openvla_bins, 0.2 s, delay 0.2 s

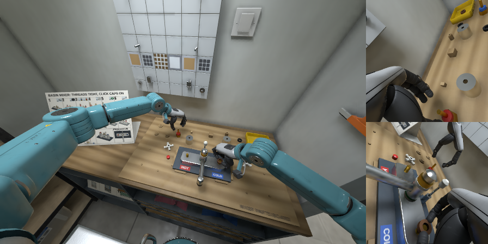R 170 181 561, 0 74 67, -51 -58 63, 10, tips 17 29 107, 18 63 108, 6 44 65. L -28 24 693, 0 74 67, -78 42 -46, 42, tips 15 -18 124, 24 -75 125, 6 -75 125. Base. Camera 578, 0 -74 -67

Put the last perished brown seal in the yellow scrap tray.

133 118 123 128 134 133 0 128 128 128 128 128 128 128 128 128 128 128 128 128 128 128 111 128 128 128 128 128 128 128 128 128 128 128 128
